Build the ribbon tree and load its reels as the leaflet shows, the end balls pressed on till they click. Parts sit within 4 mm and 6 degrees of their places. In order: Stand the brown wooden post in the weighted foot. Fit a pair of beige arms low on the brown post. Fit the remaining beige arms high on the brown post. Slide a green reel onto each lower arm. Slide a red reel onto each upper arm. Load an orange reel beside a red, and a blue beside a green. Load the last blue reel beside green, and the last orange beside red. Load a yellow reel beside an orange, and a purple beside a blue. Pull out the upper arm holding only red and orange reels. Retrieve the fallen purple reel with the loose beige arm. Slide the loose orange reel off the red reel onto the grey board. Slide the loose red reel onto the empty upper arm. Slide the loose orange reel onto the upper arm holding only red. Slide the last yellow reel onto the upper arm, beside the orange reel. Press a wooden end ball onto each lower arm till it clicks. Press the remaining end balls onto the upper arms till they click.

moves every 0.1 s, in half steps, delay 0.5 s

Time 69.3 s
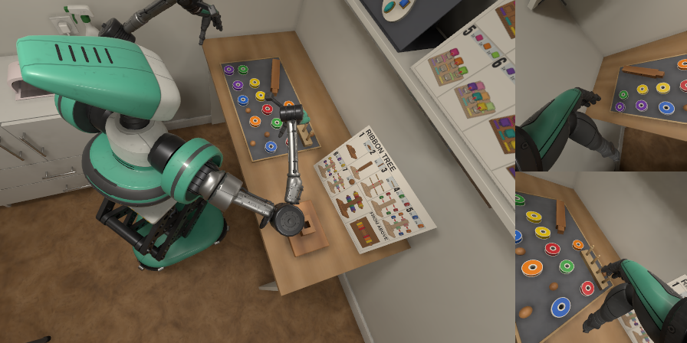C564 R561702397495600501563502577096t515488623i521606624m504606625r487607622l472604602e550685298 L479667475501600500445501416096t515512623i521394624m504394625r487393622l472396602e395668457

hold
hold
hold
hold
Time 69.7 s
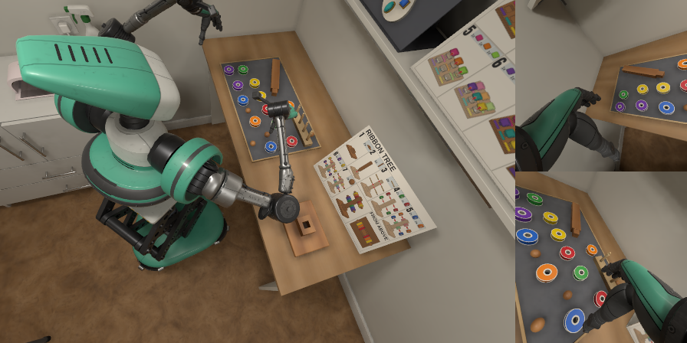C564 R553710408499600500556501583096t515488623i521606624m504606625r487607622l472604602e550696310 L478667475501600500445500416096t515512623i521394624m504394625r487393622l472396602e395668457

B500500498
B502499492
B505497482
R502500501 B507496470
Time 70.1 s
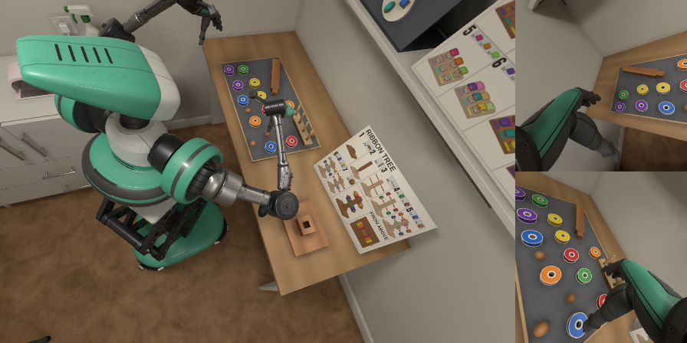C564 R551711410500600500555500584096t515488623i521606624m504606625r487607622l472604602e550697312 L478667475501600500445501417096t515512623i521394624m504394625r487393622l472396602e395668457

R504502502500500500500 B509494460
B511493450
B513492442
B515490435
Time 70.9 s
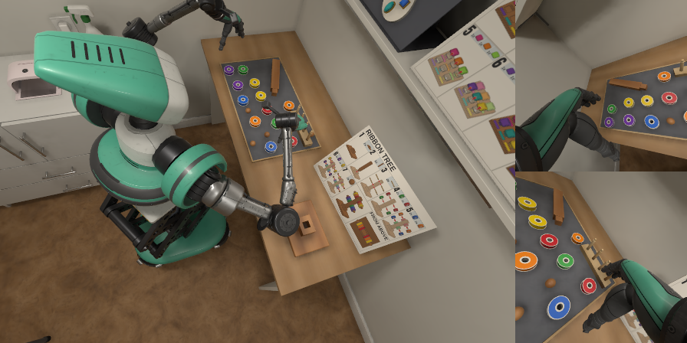C564 R565711393500600500567500574096t515488623i521606624m504606625r487607622l472604602e550697299 L503667469501600500433501426096t515512623i521394624m504394625r487393622l472396602e415668462

B518489422
B517489424
B516489429
B515490434
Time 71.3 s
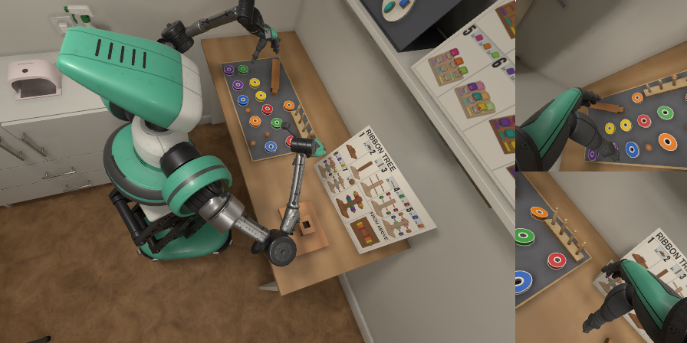C564 R582711365500600500581500558096t515488623i521606624m504606625r487607622l472604602e546697277 L538667452501600500419500442096t515512623i521394624m504394625r487393622l472396602e448668465

B513491441
B511493450
B509494459
B507496469
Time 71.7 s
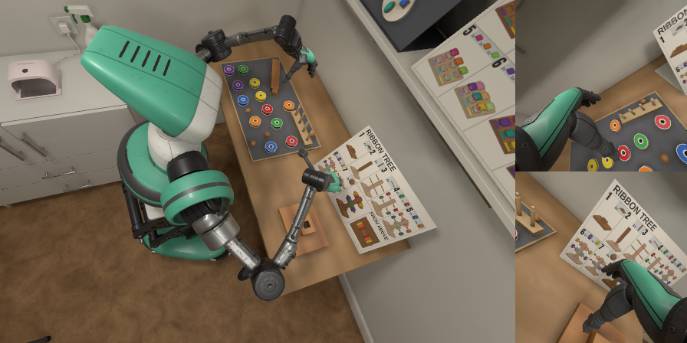C564 R592711332500600500593500538096t515488623i521606624m504606625r487607622l472604602e536697254 L569667427500600500407500462096t515512623i521394624m504394625r487393622l472396602e485668460

B505497480
R497498501
hold
hold
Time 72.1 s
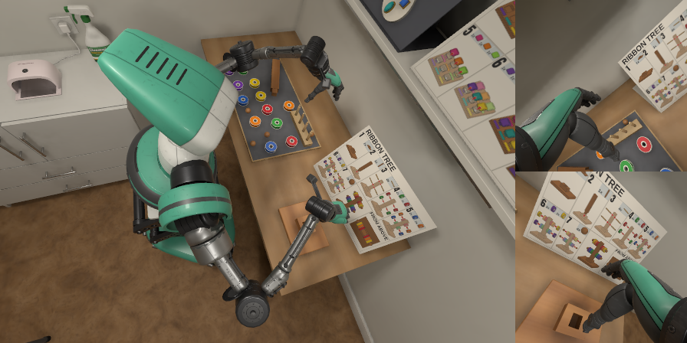C564 R594711306500600500598500522096t515488623i521606624m504606625r487607622l472604602e526697239 L588667404500600500402500478096t515512623i521394624m504394625r487393622l472396602e512668450

hold
hold
hold
L496508516t500499500i500501500r500503500l500502501
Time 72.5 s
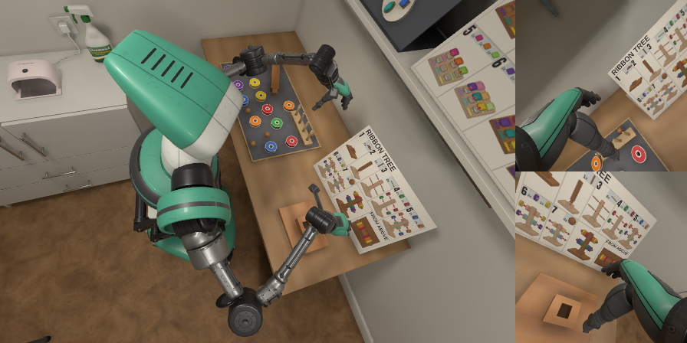C564 R594711299500600500599500517096t515488623i521606624m504606625r487607622l472604602e521697233 L592667397500600500401500483096t515512623i521394624m504394625r487393622l472396602e522668445

R498498499 L487518536500502500500t500493502i500504501m500502500r500505500l500503502
R496498500 L481530561500504500500t500499500i500501500r500502500l500501500
L475540581500506500500t500495501i500505501m500505500r500505500l500501501
R498500499 L472548592500506500500m500505500r500504500l500503502
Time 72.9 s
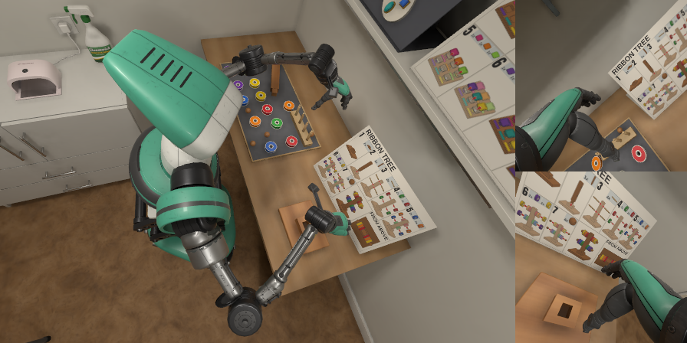C564 R594711299500600500599500517096t515488623i521606624m504606625r487607622l472604602e521697234 L592667397501600500401501483096t515512623i521394624m504394625r487393622l472396602e522668446

R498500499 L472550594500506500500t500494500i500506500m500505500r500505500l500504502
L472550594499506502500i500504500m500505500r500503500
R498500499 L472548594499504502500t500492501i500503501m500502500r500505500l500503502e406508548
R498500499499500502500 L471548596500504500500t500480501i500510501m500507500
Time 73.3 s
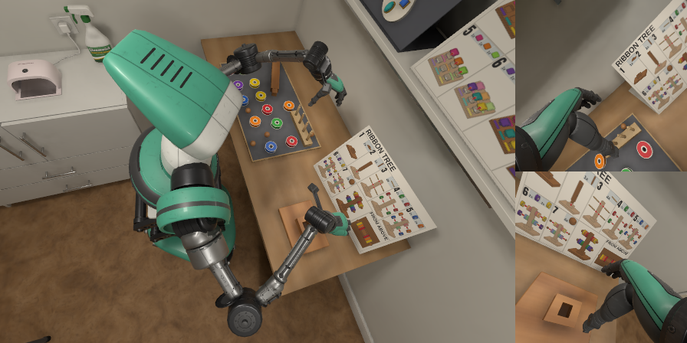C564 R593711299500600500599500517096t515488623i521606624m504606625r487607622l472604602e521697233 L589672407501600500401501485096t515508624i521397625m504396625r488397622l472399604e516671451

R496498498 L471548596500506500500t500496500i500504500m500505500r500504500l500503501
L471550596498506499500m500505500r500503500
L471550596498506499500t500502499r500505500l500504502
L471550596500504500500t500487499i500505500m500504500
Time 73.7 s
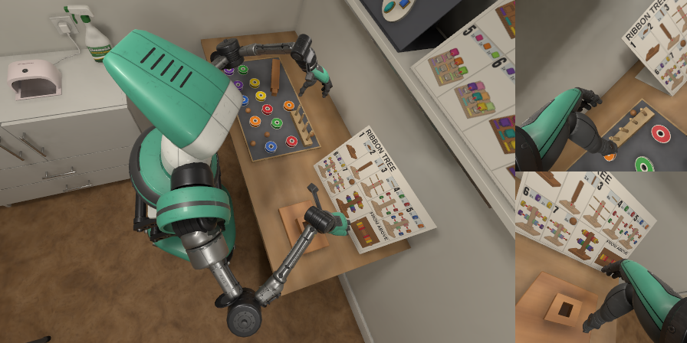C564 R593711299500600500599500517096t515488623i521606624m504606625r487607622l472604602e521697233 L583683427501600500401501490084t515502624i521404625m504402625r488403622l472404606e499678463

L472548594500504500500t500497500i500503500m500505500r500504500l500505501
L472548594500506500500i500503500m500505500r500504500
L471550596500506500500t500504500i500499500m500501500
L471550596500504500500t500502500i500503500m500502500r500501500
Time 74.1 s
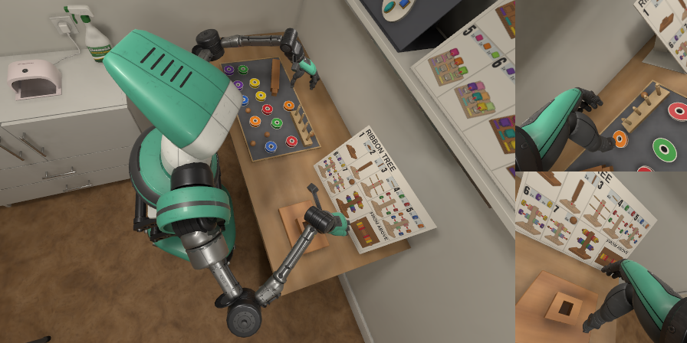C564 R593711299499600500599501517096t515488623i521606624m504606625r487607622l472604602e521696233 L576694448501600500400501494072t515495625i521409626m504408625r488408622l472407608e478676471

R500500500 L472550594500504500500
L472552592500506500500
L472554592500506500500
L473554586500506500500
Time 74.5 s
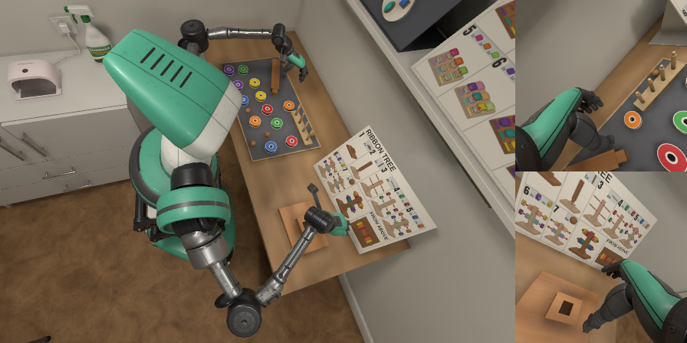C564 R593711299499600500599501517096t515488623i521606624m504606625r487607622l472604602e521696233 L570704469501600500400501498063t515490625i521412626m504413625r488414622l472412609e463670472

L476550579
L482538560500504500500
L488524538
L495512517
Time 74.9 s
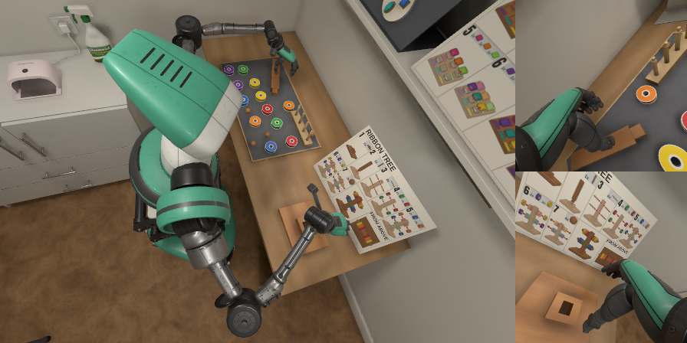C564 R593711299499600500599501517096t515488623i521606624m504606625r487607622l472604602e521697233 L564716490501600499400501502062t515491625i521415626m504415625r488414622l472412609e458667472

hold
hold
hold
hold
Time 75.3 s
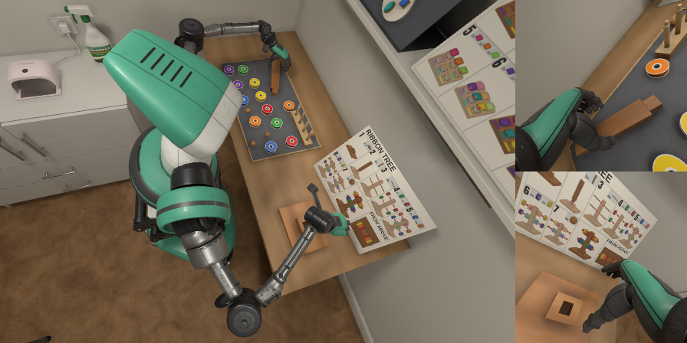C564 R593711299499600500599501517096t515488623i521606624m504606625r487607622l472604602e521697233 L559725505501600499400501506062t515491625i521415626m504415625r488414622l472412609e460669472

R498498495 L499512502503500499500
R496498488 L501526503504500500500
R492498482502500501500 L501538503
R490498476504500500500 L501542503t500498500i500501500m500503500r500503500l500504500
R489496469506500500500 L500538500t500496500i500503500m500505500r500505500l500506500
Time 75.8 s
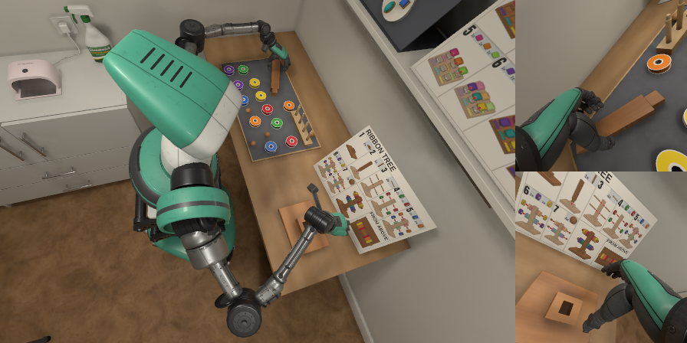C564 R593711299499600500599501517096t515488623i521606624m504606625r487607622l472604602e521697233 L559726506501600499400501506062t515491625i521415626m504415625r488414622l472412609e461670472

R489494465506500500500 L500528500m500505500r500505500l500506500
R485494457506502502500 L500514500t500496500i500504500m500505500r500505500l500506500
R484494454506500502500 Lt500496500i500504500m500505500r500505500l500506500
R484492454508500501500e447478476 Lt500496500i500504500m500505500r500505500l500506500
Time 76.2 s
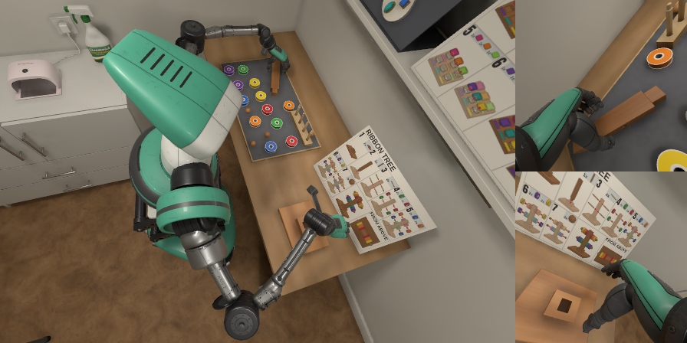C564 R592711297499600500599501517096t515488623i521606624m504606625r487607622l472604602e519695231 L559731507501600501400501506062t515491625i521415626m504415625r488414622l472412609e461671472

R484492454508500501500 Lt500496500i500505500m500505500r500505500l500506500
R484496450508500501500 Lt500496500i500506500m500505500r500505500l500506500
R485494448506500500500 Lt500495500i500506500m499500500r500505500l500506500
R482494449506502502500 Lt500495500i500507500m500499500r500505500l501505500
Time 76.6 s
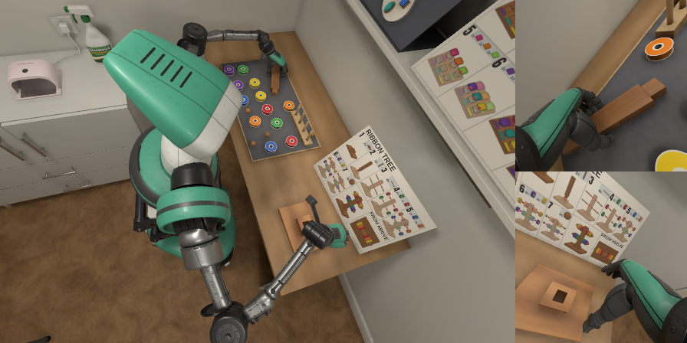C564 R589710289498600505599501516096t515488623i521606624m504606625r487607622l472604602e510688224 L559738507501600501400501506053t515487625i521418626m504420625r488420622l472420609e463673472

R482494449506502502500 Lt500500499i500507500r499500500l501500500
R484494450507500503500 Lt500493499i500505499m500503500r500501500l501500500
R483496452507500503500 L498496499t501478495i500510497m500507498r500503499l500501500
R483496452506500502500 L498480499t503465490i500516495m500510497r501504499
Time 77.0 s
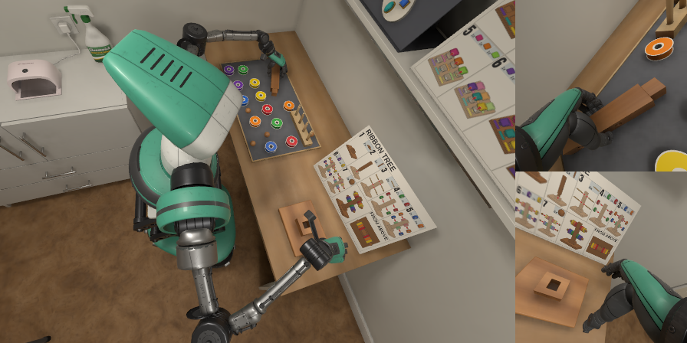C564 R586709279498599511599500517096t515488623i521606624m504606625r487607622l472604602e500692222 L559738507501600501400501506042t515483625i521424626m504426625r488426622l472428609e463673472

R481494451506500502500 L500462494t503463488i499519494r500505499
R482494449508500501500 L503452467505502498500i499521494m500510497l500502500
R484496450508500501500 L505452435509506495500
R483494452506500502500 L507458410510508491500r501505499l501502500
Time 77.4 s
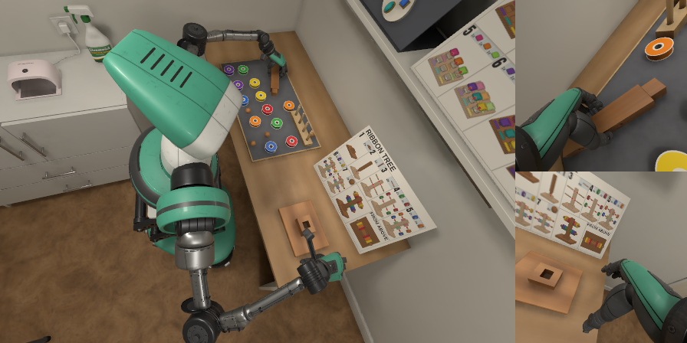C564 R583707268497599517599500516096t515488623i521606624m504606625r487607622l472604602e494702225 L559738507501600501400501506040t515483624i521429626m504426625r487428622l473430609e463673472

R484494454506500502500 L510466398511508489500l501502500e466462494
R486496460506500502500 L510472394510508491500
R489496465506500502500 L510470394510508491500
R491496470504500502500 L507472395512510492500t500464488
